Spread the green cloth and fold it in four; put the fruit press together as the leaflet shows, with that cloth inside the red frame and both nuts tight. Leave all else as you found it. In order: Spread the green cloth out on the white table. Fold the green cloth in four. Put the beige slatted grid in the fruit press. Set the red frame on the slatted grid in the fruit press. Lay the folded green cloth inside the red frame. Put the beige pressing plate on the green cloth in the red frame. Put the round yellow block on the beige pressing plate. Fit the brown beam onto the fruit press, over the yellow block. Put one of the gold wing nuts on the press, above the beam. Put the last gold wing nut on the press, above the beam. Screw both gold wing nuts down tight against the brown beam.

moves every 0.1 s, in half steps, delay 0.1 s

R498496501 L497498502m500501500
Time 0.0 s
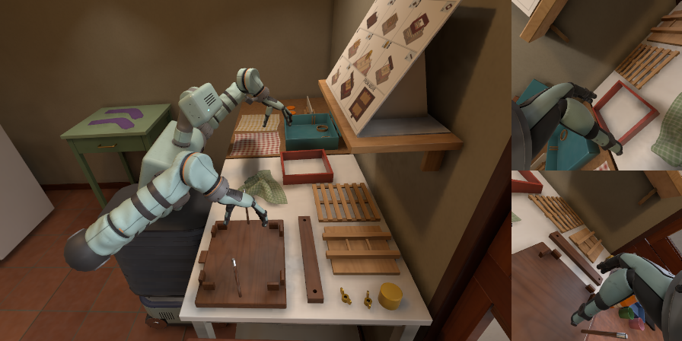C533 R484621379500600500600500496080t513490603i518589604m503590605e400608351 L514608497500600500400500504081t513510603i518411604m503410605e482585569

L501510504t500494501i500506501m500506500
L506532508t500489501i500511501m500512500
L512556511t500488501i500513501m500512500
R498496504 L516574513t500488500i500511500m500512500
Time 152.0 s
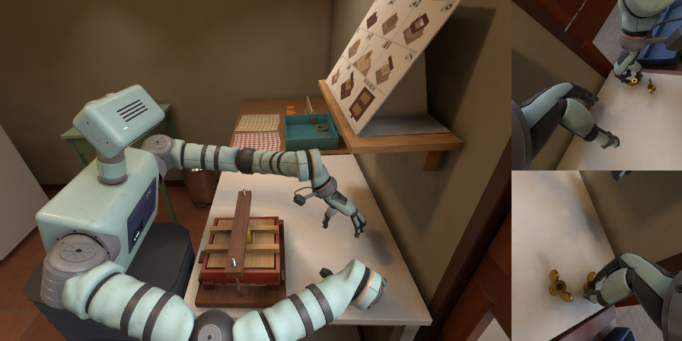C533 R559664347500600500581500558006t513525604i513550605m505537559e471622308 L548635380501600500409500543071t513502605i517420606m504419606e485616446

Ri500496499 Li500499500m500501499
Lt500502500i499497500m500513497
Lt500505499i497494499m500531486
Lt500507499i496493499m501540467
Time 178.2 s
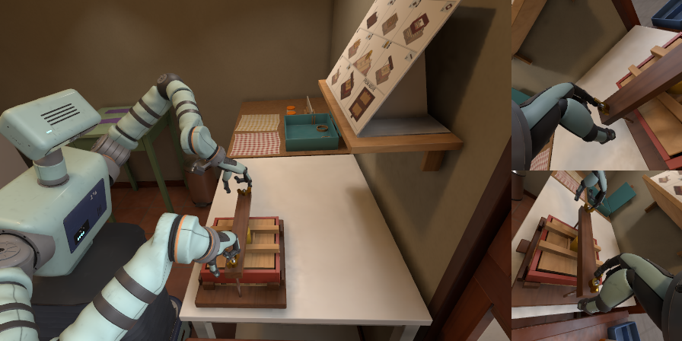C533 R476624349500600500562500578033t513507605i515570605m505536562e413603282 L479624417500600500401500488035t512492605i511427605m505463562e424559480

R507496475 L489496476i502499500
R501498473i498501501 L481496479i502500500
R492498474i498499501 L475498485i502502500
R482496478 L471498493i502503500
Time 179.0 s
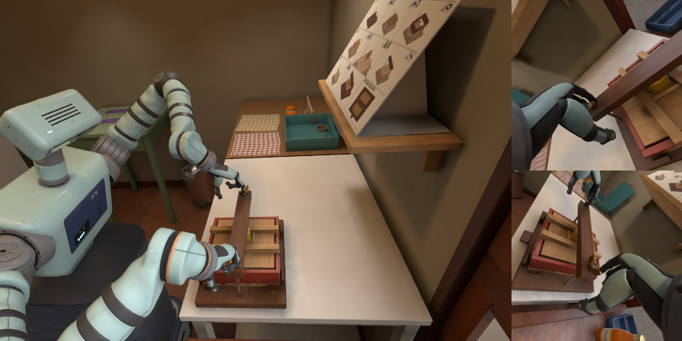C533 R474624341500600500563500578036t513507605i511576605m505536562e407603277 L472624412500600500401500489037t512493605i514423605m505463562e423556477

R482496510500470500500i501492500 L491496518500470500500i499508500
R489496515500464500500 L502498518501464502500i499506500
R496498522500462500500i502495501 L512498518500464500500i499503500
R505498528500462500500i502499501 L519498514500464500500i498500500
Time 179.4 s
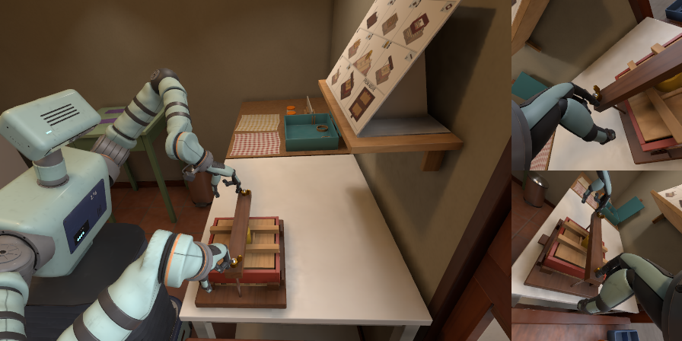C533 R471624342500600500547500589033t513507605i511569605m505536562e408604278 L470624415500600500405500470032t512493605i514433605m505463562e422553474

R514498527498464501500 L524498510500464500500i498497500
R523498523498464501500i502504500 L530498501500464500500i498494500
R528500520500464500500i502505500 L532498493500464500500i499493500
R532500512499464498500i501507500 L527498483500464500500i500493500
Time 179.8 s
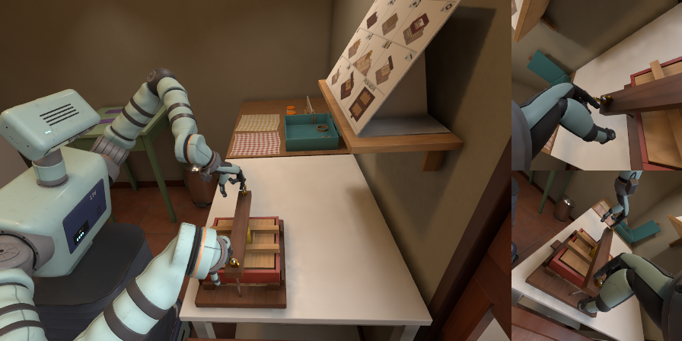C533 R474624346500600500520500598030t513507605i513565606m505536562e416606285 L476624416500600500417500445031t512492605i512435605m505463562e423552465

R532498505499468498500i500507500 L522498480500468500500i500494500
R518498502500482500500 L513498486499482498500i501495500
R507496503i499505500 L502498496499494498500
R499496503497500499500 Li502499500
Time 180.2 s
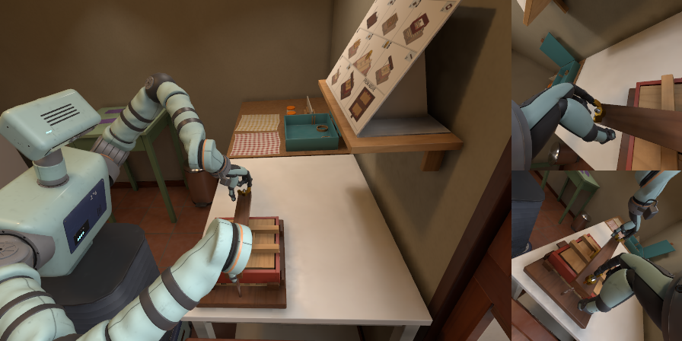C533 R480624348500600501498499600034t513507605i515572606m505536562e423606293 L481624413500600500431500427035t512492605i511427605m505463562e425552454

R498496501i498501499
Li501501500
Ri498499499 Li501501500
Ri498498500 Li501502500
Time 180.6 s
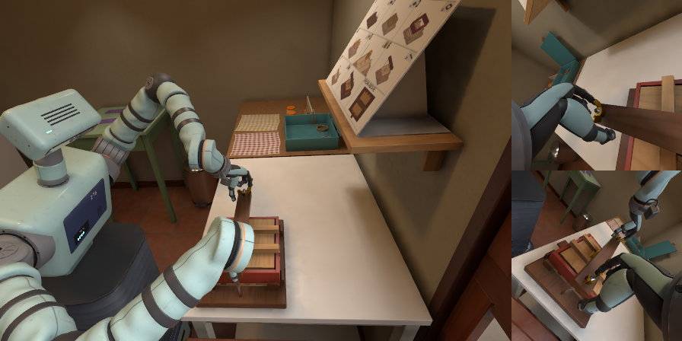C533 R480624348500600500497500600035t513507605i514575605m505536562e423606294 L481624413500600500432500427036t512493605i512426605m505463562e425552454

Ri498498500
Ri498497500 Li501502500
Li501503500
Ri499497500
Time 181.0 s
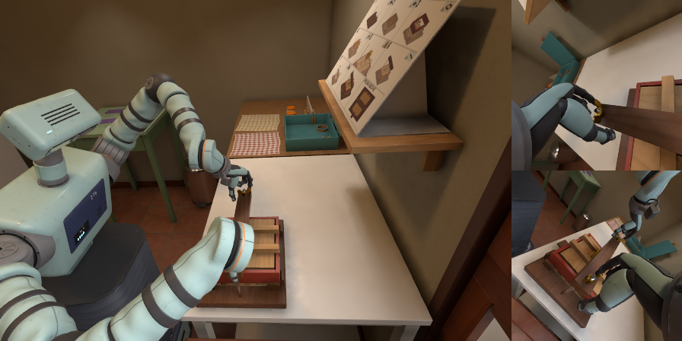C533 R480624348500600499497501600035t513507605i513574605m505536562e423606294 L481624413500600500432500427035t512493605i513427605m505463562e425552454

Ri499497500
hold
R492500510t500501500i501496500 L502500511t500499500i500504500
R487506523t500513499i501486499m500500499 L509506523t501487499i501515499m500500499
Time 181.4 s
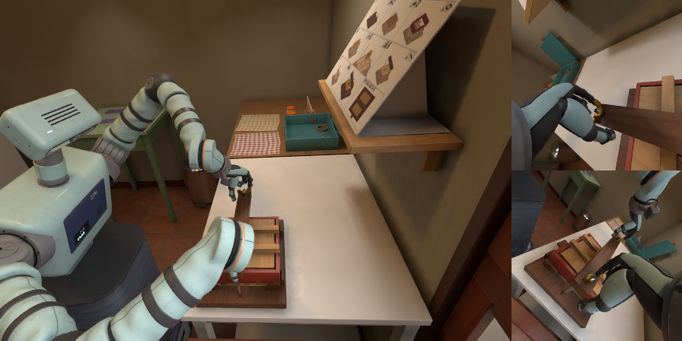C533 R480624348500600499498501600034t513507605i512573605m505536562e423606294 L481624413500600500432500427035t512493605i513427605m505463562e425552454

R490506524t501525496i503475496m500500497 L508506522t502475496i502525496m500500497
Rt503538488i505464488 Lt503462488i504536488
Rt499496500i499503501m500500502 L498498504t500504501i499497502m500500502
Rt499496502i500502502m500500503 Lt499501501i499498501m500500502
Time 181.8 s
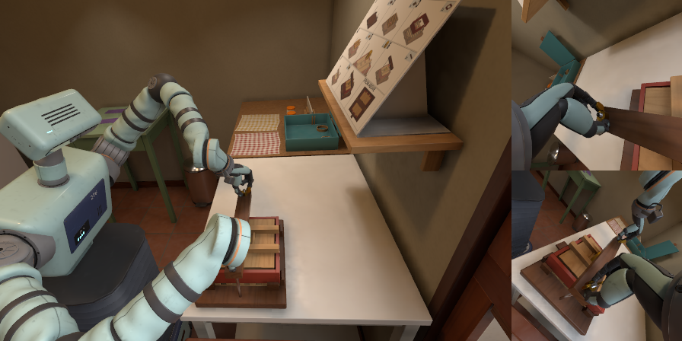C533 R479626351500600499498501600004t514527602i513552603m506536560e423607294 L482626416500600500431500427005t514474602i514449603m505463560e426553457

Rt500512497i502487496m500501500 Lt501485495i501514495m500501500
Rt504532486i506469485m500500497 Lt503467485i505531484m500500497
R498498501t505534482i507467481 Lt503474488i505526487
Rt504533482i507467480m500500497 Lt502480493i503519493m500500497
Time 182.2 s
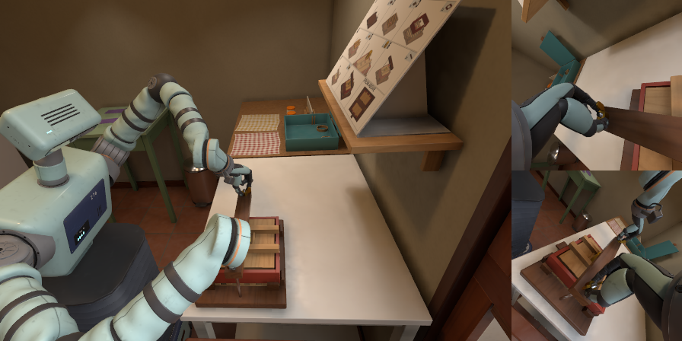C533 R479626351500600500498500600004t514528603i513552604m506537560e423607294 L482626416500600500432500427004t513473603i514449603m505464560e426553457

R496496501500514500500i507467480m500500497 L498498501500516500500t501486496i502513496m500500497
R496496501500534500500 L498498501500536500500
R496498501500552500500m500500497 L497498502500552500500t502483494i503516493m500500497
R498498501499566498500 L497498502500566500500t502479491i504520490
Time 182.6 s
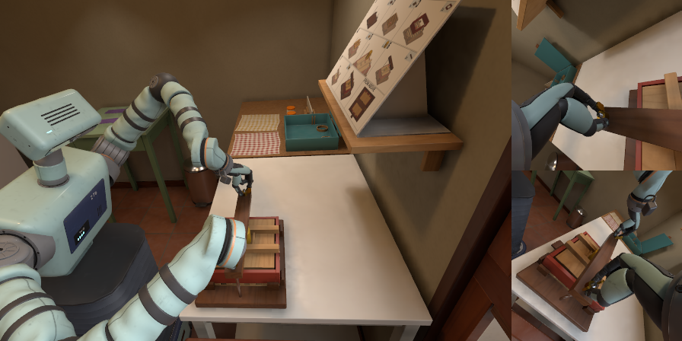C533 R478626351499600500510500599003t513528603i513551604m506536557e421607292 L482626416500600500423500437005t513473603i513449604m506463557e426554461

R500498500499574498500 L498500501500574500500t502475489i504524488m500500498
R500498500502574499500t507533481m500501498 L498500501500574500500t503472486i505528485m500499498
R499498498502574499500e484484484 L498498501500574500500t503469483i506531482e497538570
R499498498500574500500 L498498501498574501500t503468482i507532480
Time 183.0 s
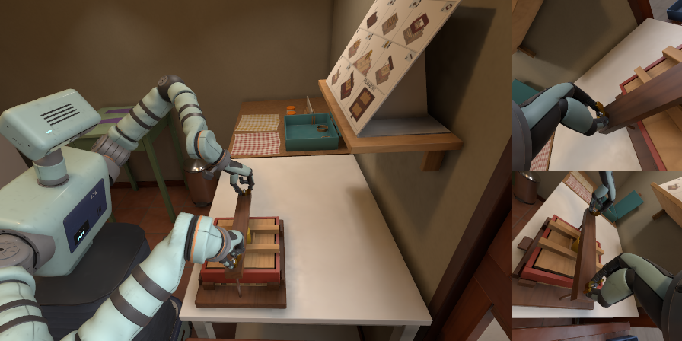C533 R478626352500600500559500581003t511528603i514550604m506537554e415604284 L482626416500600501401500485004t515472603i513449604m506463554e426560477

R499496498500566500500 L498498501498566501500
R499496498500554500500 L497498499499556498500t502466481i507535478
R499496498500536500500t509533481 L497498499499536498500
hold
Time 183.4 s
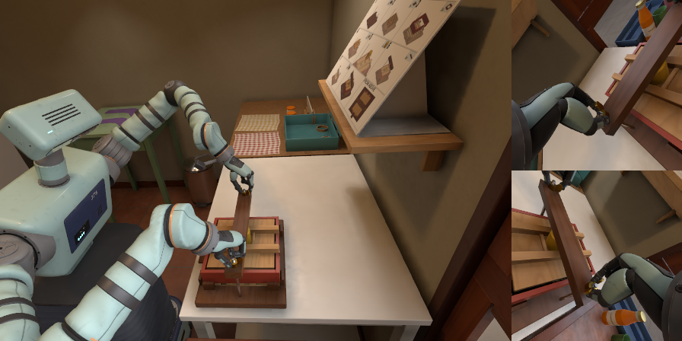C533 R478626352500600500591500542003t510528603i514550604m506537553e414599283 L482626417501600500406500534003t516471603i513449604m506462553e425568489

hold
R499496498500518500500 L499498498501520502500
R499496498500536500500t510534481i506468481 L497498499501542502500
R499496498500548500500 L497498499500558500500
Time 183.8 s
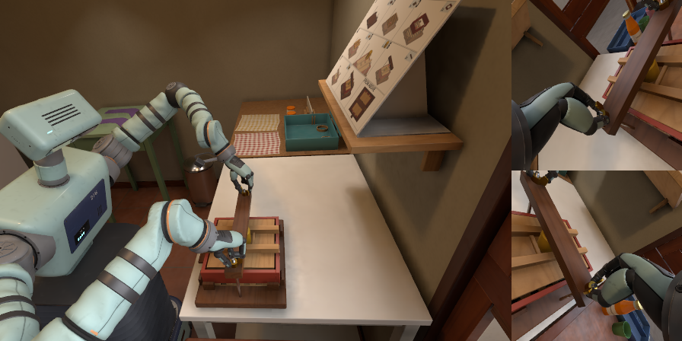C533 R478626352500600500595500531003t510528603i514550604m506537553e414597284 L483626417500600500411500545003t516471603i513449604m506462553e425570491

R497496499500556500500 L497498499500568500500
R497498499500562500500 L497498499500572500500
R499498498500562500500t511534480 L496498498500572500500t500467481
R497498499498562501500 L496498498500572500500
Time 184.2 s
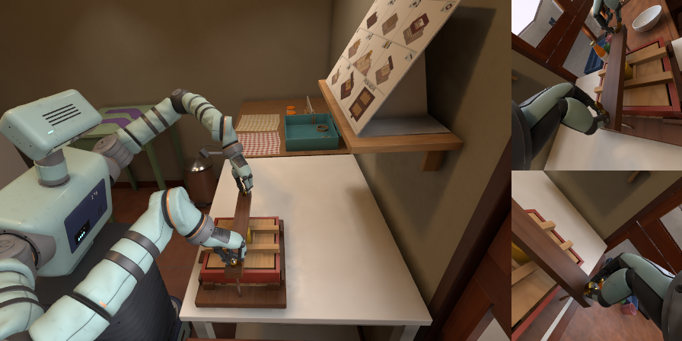C533 R478626352500600500600500490003t510528603i514550604m506537553e418592289 L483626417500600500442500581003t517471603i513448604m506462553e426578495

R497496499498562501500 L496498498500572500500
R497496499500554500500 L494498499500564500500e525528473
R496496498500542500500 L494498499500550500500t498468481
R496496498500524500500 L493498497502528499500
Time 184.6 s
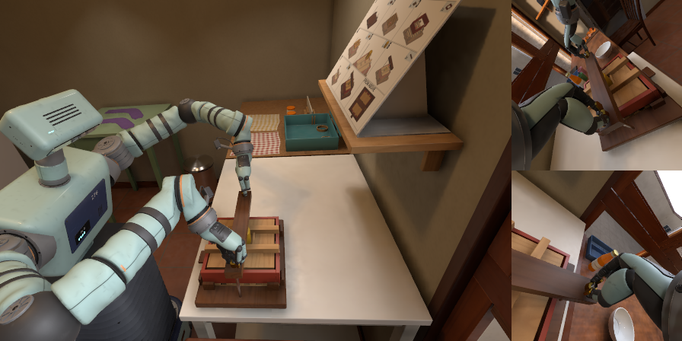C533 R479626352500600500586500449003t509528603i514550604m506537553e422583297 L483626417500600499490501599003t517470603i513448604m506462553e431586492

Rt512534480i506469481 L494498499502510499500
hold
Rt513534480
R497496499500502500500 L494498499502504499500
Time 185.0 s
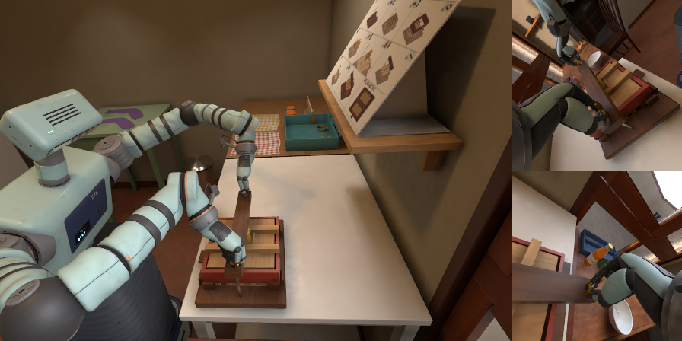C533 R479626352500600500580500440003t509528603i514550604m506537553e423581300 L483626417500600499502501600003t517470603i513448604m506462553e433587490

R497496499500512500500t514535479 L494498499502512499500t497468482i508536477
R497496499500522500500 L494498499502522499500
R497496499500526500500 L493498500502528499500t496467481i508538475e519526478
R497496499500526500500 L492498498503526501500
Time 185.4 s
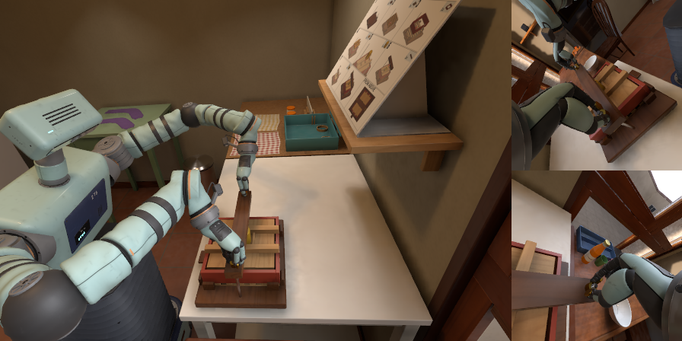C533 R479626352501600500573499432003t508528603i515550604m506537553e423579301 L483626416500600499512501599003t518470603i513448604m506462553e434588489

R497496499499518503500 L494498499503516501500e512522482
Rt517535479 L494498499502508499500
hold
hold
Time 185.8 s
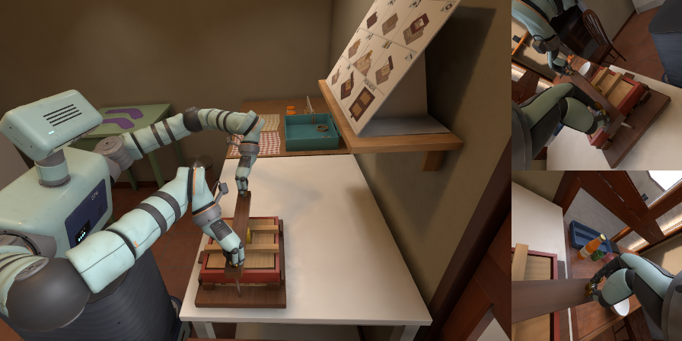C533 R479626351500600500567500425003t508528603i515550604m506537553e424577304 L483626416500600499522501598003t518470603i513448604m506462553e436592486

R497496499500512500500 L496498501502506499500
R497496499500524500500 L496498501502512499500t494467481
R497498499498528501500t518535478i506470481 L496498501502514499500e510516483
R498498501499526503500t518538476i507467479 L496498501502514499500
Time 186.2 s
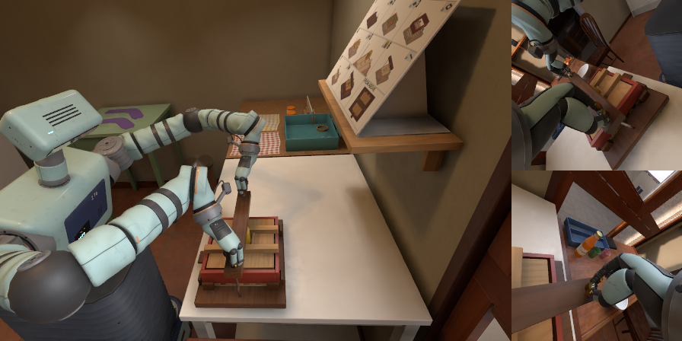C533 R478626351501600500558499419003t508528603i515550604m506537553e424575306 L483626416500600499526501596002t517470603i513448604m506462553e436592486

R498496501501518502500
R499496498500508500500 L497498499
hold
hold
L497498499500510500500t493467481i508539474
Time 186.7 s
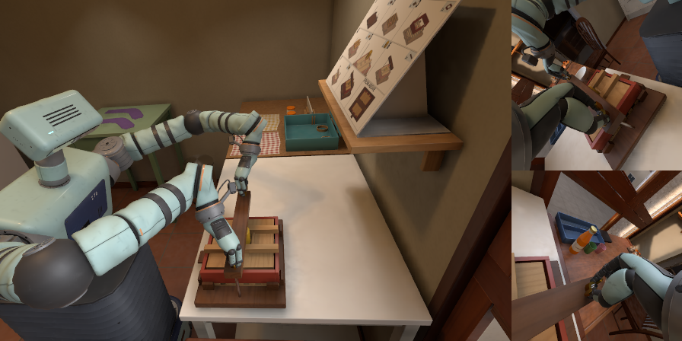C533 R478626351501600500551499414003t508528603i514550604m506537553e425573310 L483626416500600500530500595002t518470603i513448604m506462553e437594484

L497498499500518500500e511516478
L497498499502518499500
L496498501502516499500e510514479
L496498501500512500500t491467481
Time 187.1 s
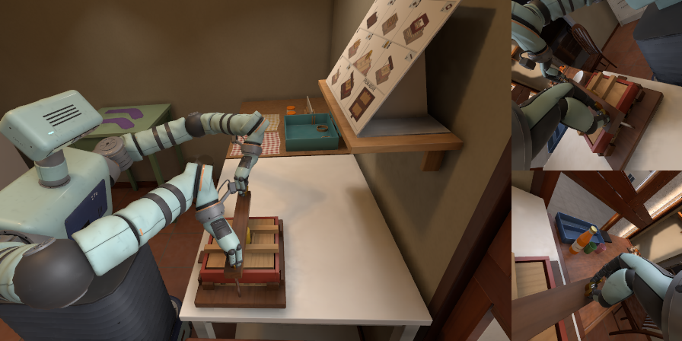C533 R478626351501600500551499414003t508528603i514550604m506537553e425573310 L483626416500600500538500592002t518470603i513448604m506462553e438595482

hold
hold
R497498499499512503500e502486520 L496498501502508499500
R497498499499524503500 L497498499502514499500i507540473e510510476
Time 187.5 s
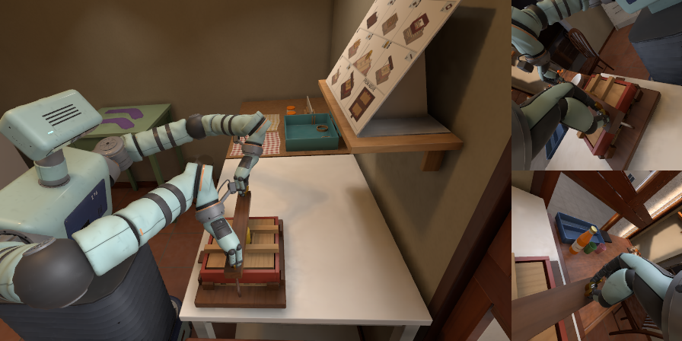C533 R479626351501600500551499414003t508528603i514550604m506537553e425573310 L483626416500600499542501591003t517470603i513448605m506462553e439596481

R497498499501528502500e502472542 L497498499500518500500
R497498499501530502500e499468544 L496498501500518500500
R497498499499528503500e500472546 L494498499500516500500e510512476
R499498498498524501500e499476544 L497498499500514500500
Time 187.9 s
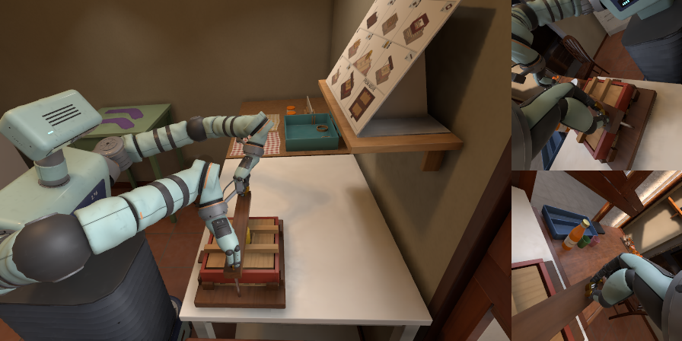C533 R478626351501600500534500406003t507528603i514550604m506537553e424566317 L483626416500600500551500586003t516470603i513448605m506462553e440597478

R499498498500518500500 L496498501502512499500e506512481
R499496498501512502500e501490526 L494498499502508499500
L496498498500506500500
hold
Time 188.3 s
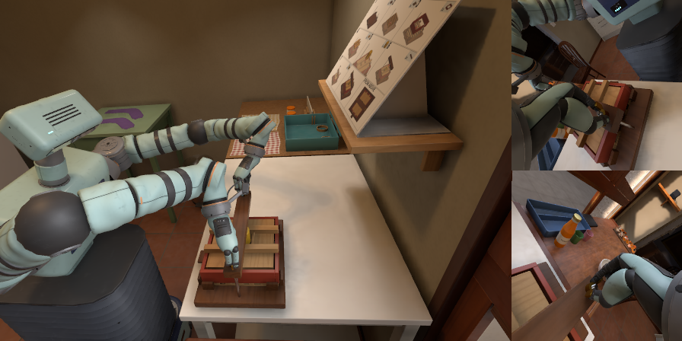C533 R478626351501600500523500403002t506528603i515549604m506537553e422561323 L483626416500600500556500583003t516470603i513448605m506462553e441599475

R499496498499504503500
hold
hold
R497498499501510502500
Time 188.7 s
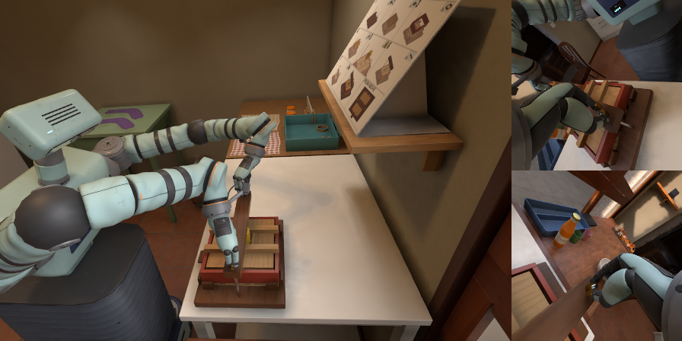C533 R478626351501600500522499402002t506528602i515549604m506537553e422560324 L483626416500600500557500582003t517470603i513448605m506462553e441599475

R497498499501516502500e504496531
R497498499501518504500e500490539
R498498501501518504500
R500498500499514503500e504500527
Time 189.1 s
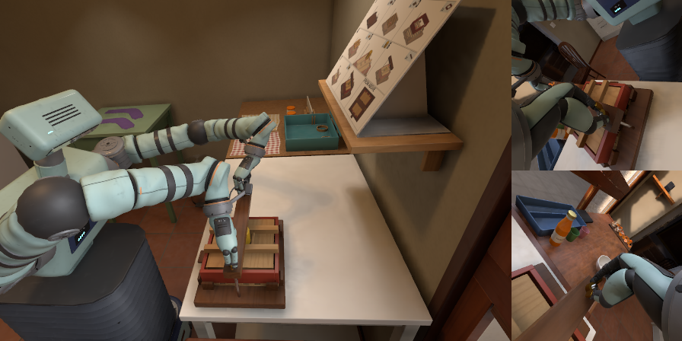C533 R478626351501600500514500401002t506528602i515549604m506537553e421558328 L483626416500600500557500582003t517470603i513448605m506462553e441600475

R499498498501510502500
Rt521539476i508466479
hold
hold
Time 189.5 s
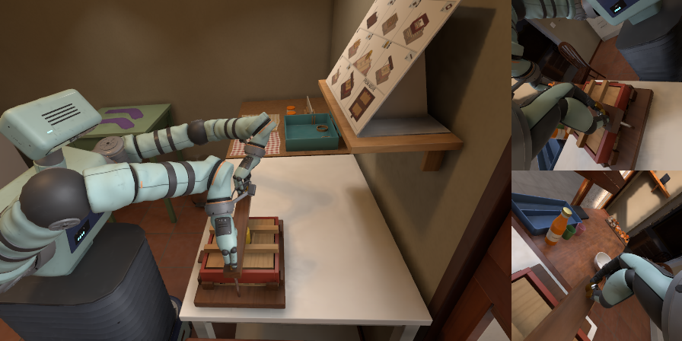C533 R478626351502600500508500400002t505528602i515549605m506537553e421557330 L483626416500600500557500582003t517470603i513448605m506462553e441599475

hold
R497498499501476504500t516532485i505471484 L494498499500476500500t495473486i506532482
R497498499501450504500t507512497i501490496 L494498499500450500500t496491497i502512496
R497498499499440503500t499500500i501500500 L496498501500440500500t501500500i500499500
R500498500501442502500t497499499i500501500 L497498499500442500500t503500500i500498500
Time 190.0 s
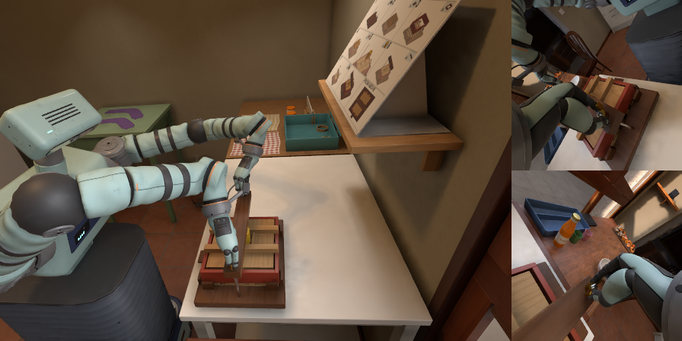C533 R478626351501600499528499404004t508527603i514550605m506537553e420557325 L482626416500600500540500592004t514472604i513448605m506463553e440600480

R499496498501464502500t496499499i500501500 L499496498500464500500t504500499i500498500
R498492497t497499499i500501499 L499492498t503501499i500498500
R497474499t500495500i500505500m500500501 L497474499t501506499i500494500m500500501
R494456499500500500500t504489501i499511500m500499505 L496458501500500500500t498514500i500488500m500501505
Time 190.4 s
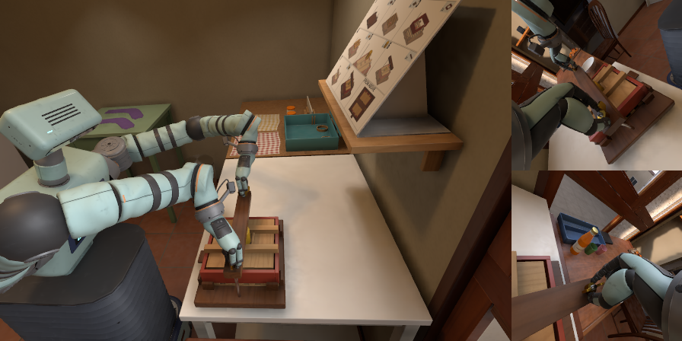C533 R478625351500600500553500415008t505525603i514552605m506537553e419558317 L483625416500600500513500599008t516474604i513445605m506463553e437600487

R491452494500492500500t506485501i499516500m500500505 L493454505500494500500t497518501i499484501m500500505
R489456488500482500500t505483501i499518500m500500505 L490458510500488500500t497518501i499483500m500500505
R486462483500468500500t504488501m500500505 L489466512500474500500i500490500m500500505
R482470481500456500500 L489472515500458500500t499506500
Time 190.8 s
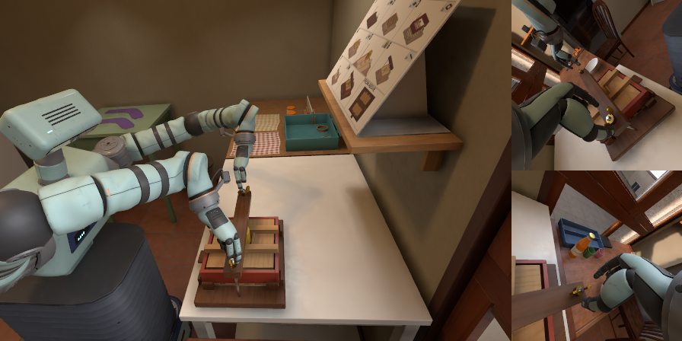C533 R477616350500600500559500419030t510510604i513568605m506537558e415555314 L482617418500600500508500600033t514491604i512429606m506463558e436596488

R480472478500450500500 L486474519500452500500
R479470476500450500500i500501500 L483472521500452500500
R479470476500450500500 L483472521500452500500m500500501
R479472476500450500500 L483474521500452500500
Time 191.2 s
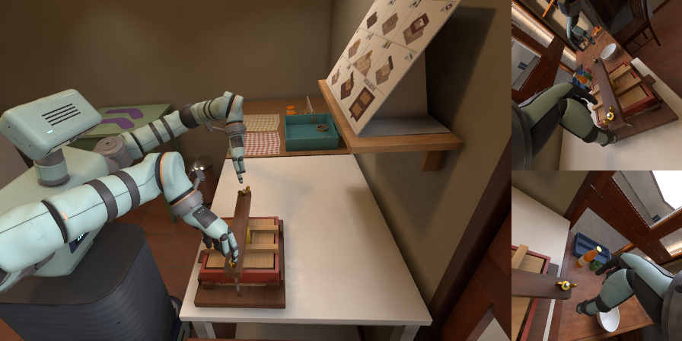C533 R474610346500600499584500446040t512503605i513575605m506537562e408558299 L479611422500600500474500597041t513497604i513424605m506463562e430591496

R479472476501450502500 L484476523500454500500
R479470476501448502500 L484474523500454500500
R479470476500448500500 L484474523500452500500
R479472476500450500500 L483474521500452500500
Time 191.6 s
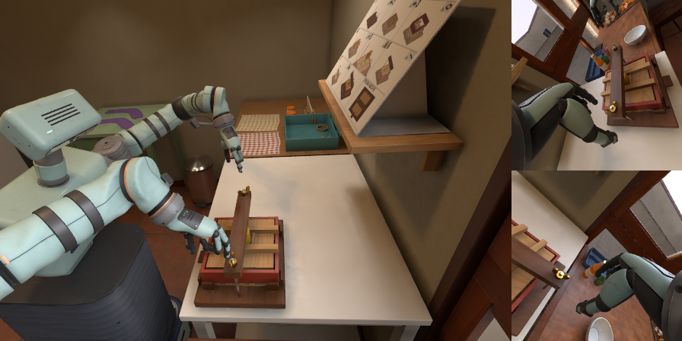C533 R469604340500600500598500482040t513503605i513575605m506537562e399564285 L476606427500600500441500581041t513497604i513424605m506463562e423585503

R479472476500450500500 L483474521500452500500
R482474478500454500500 L484474523500452500500
R489484488500472500500 L484474523500454500500
R495492496 L485476520500458500500
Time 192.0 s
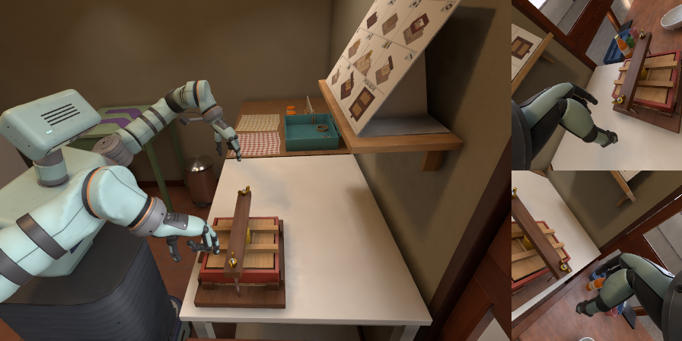C533 R465598335500600500598500519040t513503605i513575605m506537562e391569277 L473601432500600500416500554041t513497604i513424605m506463562e417578506

L490486514500474500500
L496494505
hold
hold
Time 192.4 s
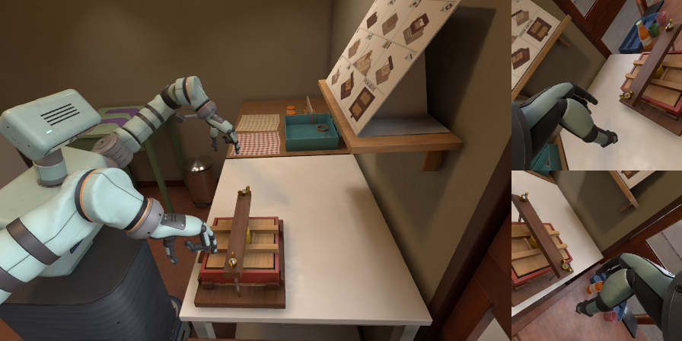C533 R465598335500600500597500523040t513503605i513575605m506537562e391570277 L471598435501600500406501535041t513497604i513424605m506463562e415575506

L497496499500500500500
hold
hold
hold
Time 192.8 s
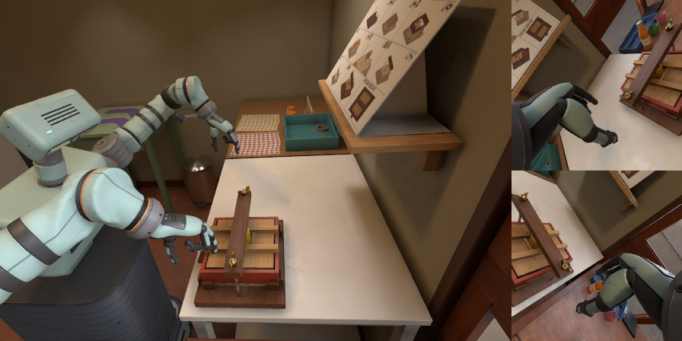C533 R465598335500600500597500523040t513503605i513575605m506537562e391570277 L471598435501600500406501535041t513497604i513424605m506463562e415575506

hold
hold
hold
hold
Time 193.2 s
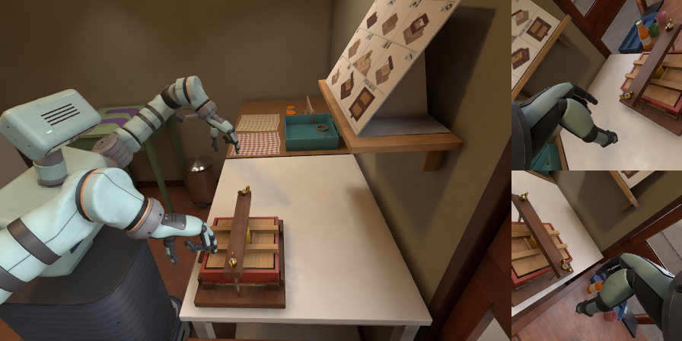C533 R465598335500600500597500523040t513503605i513575605m506537562e391570277 L471598435500600500407500536041t513497604i513424605m506463562e415575506

done
